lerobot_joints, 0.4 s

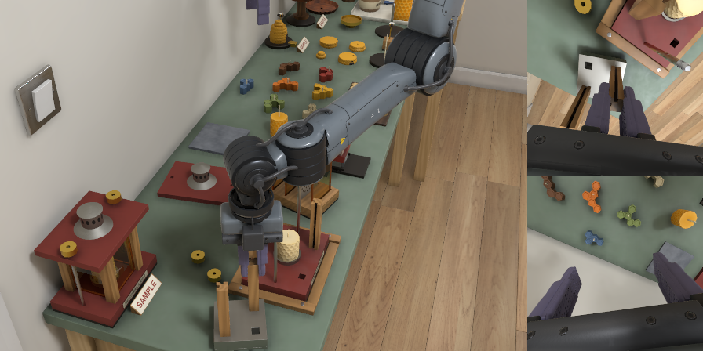R joints -35 -1 10 135 24 -101 -32, 218 -326 260, 0 0 -100, 0 100 0, 94. L joints 8 6 24 75 -26 -85 78, 446 411 130, 0 0 -100, -97 23 0, 18. Torso joints 787. Base. Camera 639 1112 869, -23 -76 -60, -96 29 0
{"right_j1.pos": -34.8, "right_j2.pos": -1.1, "right_j3.pos": 9.5, "right_j4.pos": 134.8, "right_j5.pos": 23.9, "right_j6.pos": -101.1, "right_j7.pos": -32.0, "right_grip.pos": 100, "left_j1.pos": 8.2, "left_j2.pos": 6.1, "left_j3.pos": 24.0, "left_j4.pos": 75.1, "left_j5.pos": -25.8, "left_j6.pos": -84.7, "left_j7.pos": 77.5, "left_grip.pos": 19, "t1.pos": 787.1, "forward.pos": 0.0, "left.pos": 0.0, "turn_left.pos": 0.0}

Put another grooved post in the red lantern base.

{"right_j1.pos": -34.9, "right_j2.pos": -1.1, "right_j3.pos": 9.5, "right_j4.pos": 134.8, "right_j5.pos": 23.9, "right_j6.pos": -101.1, "right_j7.pos": -32.0, "right_grip.pos": 100, "left_j1.pos": 8.0, "left_j2.pos": 4.9, "left_j3.pos": 25.6, "left_j4.pos": 78.5, "left_j5.pos": -26.6, "left_j6.pos": -87.8, "left_j7.pos": 77.0, "left_grip.pos": 10, "t1.pos": 787.2, "forward.pos": 0.0, "left.pos": 0.0, "turn_left.pos": 0.0}
